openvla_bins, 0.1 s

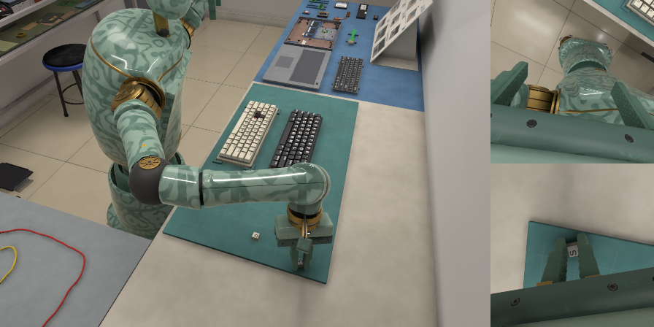R 120 218 730, 2 86 50, -100 6 -5, 15. L -96 -503 1081, 0 71 70, -7 70 -71, 110. Base. Camera 697, 0 -71 -70

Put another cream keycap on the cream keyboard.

128 128 128 128 128 128 29 128 128 128 128 128 128 255 128 128 128
